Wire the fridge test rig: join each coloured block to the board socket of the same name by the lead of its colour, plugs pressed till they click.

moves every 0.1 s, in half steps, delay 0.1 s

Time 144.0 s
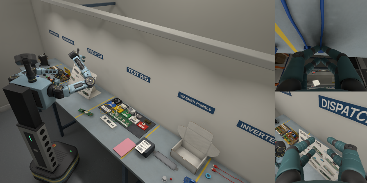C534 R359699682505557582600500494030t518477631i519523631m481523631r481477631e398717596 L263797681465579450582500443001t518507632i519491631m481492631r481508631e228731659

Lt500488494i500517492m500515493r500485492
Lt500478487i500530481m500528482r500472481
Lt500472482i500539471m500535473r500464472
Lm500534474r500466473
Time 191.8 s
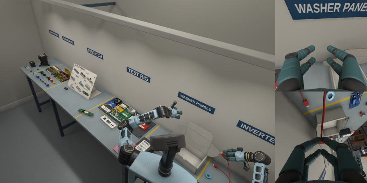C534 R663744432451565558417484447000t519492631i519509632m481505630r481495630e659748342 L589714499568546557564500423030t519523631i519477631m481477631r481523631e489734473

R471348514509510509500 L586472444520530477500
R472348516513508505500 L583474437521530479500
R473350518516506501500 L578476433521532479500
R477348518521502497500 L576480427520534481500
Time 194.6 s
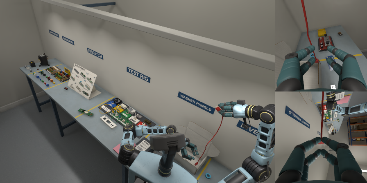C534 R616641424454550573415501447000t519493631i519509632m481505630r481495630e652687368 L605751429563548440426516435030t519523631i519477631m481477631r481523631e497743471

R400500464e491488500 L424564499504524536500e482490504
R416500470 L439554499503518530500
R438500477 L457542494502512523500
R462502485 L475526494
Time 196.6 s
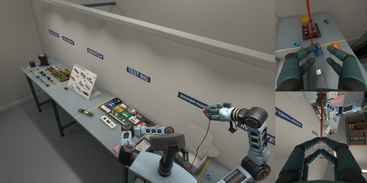C534 R598641418453550573416500446000t519493631i519509632m481505630r481495630e650684368 L592763428542562434416500446030t519523631i519477631m481477631r481523631e494743471

hold
hold
hold
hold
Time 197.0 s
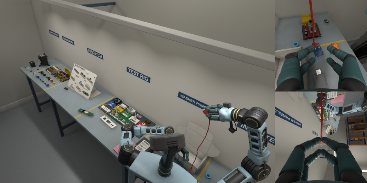C534 R598641418453550573416500446000t519493631i519509632m481505630r481495630e650684368 L592763428542562434416500446030t519523631i519477631m481477631r481523631e494743471

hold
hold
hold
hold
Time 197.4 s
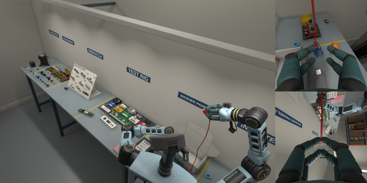C534 R598641418453550573416500446000t519493631i519509632m481505630r481495630e650684368 L592763428542562434416500446030t519523631i519477631m481477631r481523631e494743471

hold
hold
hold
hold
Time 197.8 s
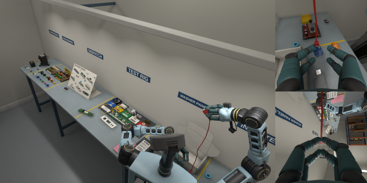C534 R598641418453550573416500446000t519493631i519509632m481505630r481495630e650684368 L592763428542562434416500446030t519523631i519477631m481477631r481523631e494743471

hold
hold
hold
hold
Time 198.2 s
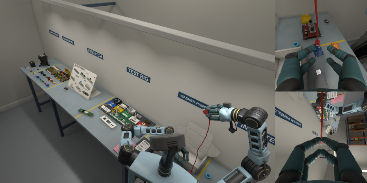C534 R598641418453550573416500446000t519493631i519509632m481505630r481495630e650684368 L592763428542562434416500446030t519523631i519477631m481477631r481523631e494743471

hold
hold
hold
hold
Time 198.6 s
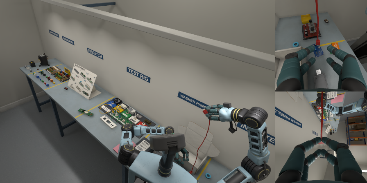C534 R598641418453550573416500446000t519493631i519509632m481505630r481495630e650684368 L592763428542562434416500446030t519523631i519477631m481477631r481523631e494743471

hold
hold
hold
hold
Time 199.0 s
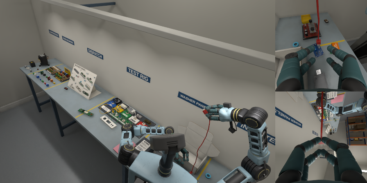C534 R598641418453550573416500446000t519493631i519509632m481505630r481495630e650684368 L592763428542562434416500446030t519523631i519477631m481477631r481523631e494743471

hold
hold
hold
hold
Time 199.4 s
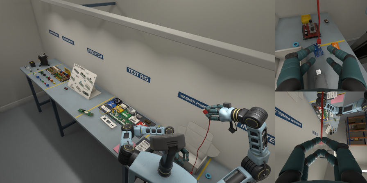C534 R598641418453550573416500446000t519493631i519509632m481505630r481495630e650684368 L592763428542562434416500446030t519523631i519477631m481477631r481523631e494743471

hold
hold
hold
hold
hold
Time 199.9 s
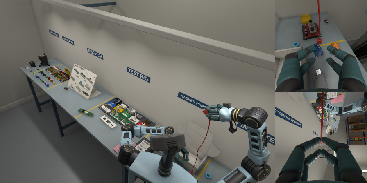C534 R598641418453550573416500446000t519493631i519509632m481505630r481495630e650684368 L592763428542562434416500446030t519523631i519477631m481477631r481523631e494743471

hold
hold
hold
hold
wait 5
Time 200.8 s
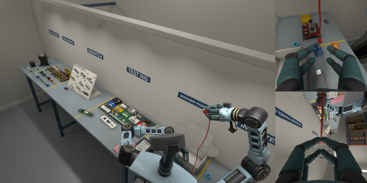C534 R598641418453550573416500446000t519493631i519509632m481505630r481495630e650684368 L592763428542562434416500446030t519523631i519477631m481477631r481523631e494743471

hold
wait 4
L507508488500502500500
L518518478498504501500
L531530463497508499500
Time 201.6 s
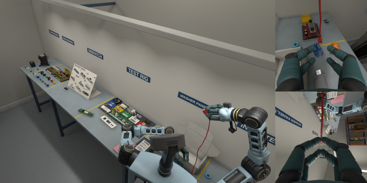C534 R598641418453550573416500446000t519493631i519509632m481505630r481495630e650684368 L593764427542562433416500446030t519523631i519477631m481477631r481523631e494743471

L539538457497508499500
L537536457499508498500
L530530465499506498500
L517518476500504500500
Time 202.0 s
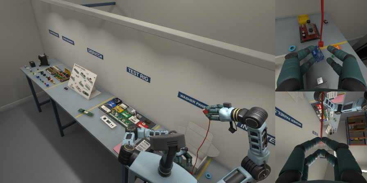C534 R599641418453550573416500446000t519493631i519509632m481505630r481495630e650684368 L598769421539561431413499450030t519523631i519477631m481477631r481523631e501746470

hold
hold
hold
hold
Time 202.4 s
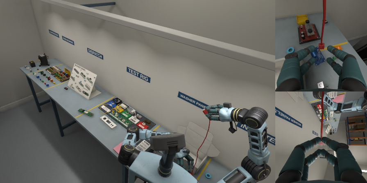C534 R599641418453550573416500446000t519493631i519509632m481505630r481495630e650684368 L600771419538561430413499451030t519523631i519477631m481477631r481523631e504747469

L501504493502498499500t500498499i500504499m500504499r500496499
L505508487501496497500t500489497i500516495m500516495r500483495
L507514479503494496500t500497500i500505499m500506499r500494499
L509518473503492496500t500488496i500518493m500518493r500482493
L507516474t500503502i500495503m500495503r500506503
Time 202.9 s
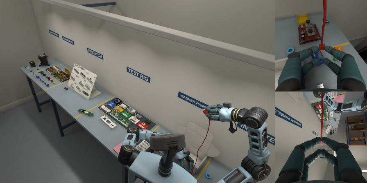C534 R599641418453550573416500446000t519493631i519509632m481505630r481495630e650684368 L601772417540561432414500450015t519517630i519486629m481486629r481514629e504748469

L506512479504494498500i500494503r500507503
L503508488m500490504
L501504493t500503501
Lr500502500
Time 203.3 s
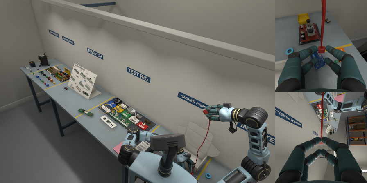C534 R599641418453550573416500446000t519493631i519509632m481505630r481495630e650684368 L602774415543561434415502447020t519519631i519482631m481482631r481518631e504749468

Lt500495500i500505500m500505500r500495500
Li500505500m500505500
Lt500495500i500505500
Lt500497500m500505500r500495500
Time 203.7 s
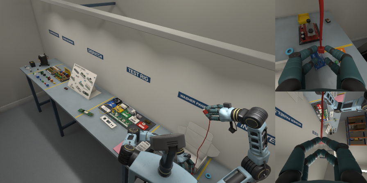C534 R599641418453550573416500446000t519493631i519509632m481505630r481495630e650684368 L602775414543562434415502447015t519515631i519484631m481485631r481515631e505749468

Lt499500500i500500499m500505500r500495500
Lm500505500r500495500
Lm500505500r500495500
Lm500505500r500495500
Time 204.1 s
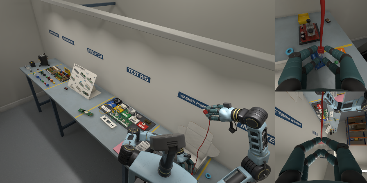C534 R599641418453550573416500446000t519493631i519509632m481505630r481495630e650684368 L602774414543562434415502447016t518515632i519484631m481490631r481510631e505749468

Lt501500500m500505500r500495500
Lt501495498i500506498m500505497r500494497
Lt501488495i500516494m500514492r500485492
Lt500487494i500518492m500516490r500483490
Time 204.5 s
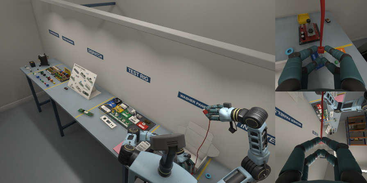C534 R599641418453550573416500446000t519493631i519509632m481505630r481495630e650684368 L602774414543562434415502447013t519514631i519484630m481493631r481506631e505749468

Lt500489496i500516494
Lm500516492
hold
Lr500484492
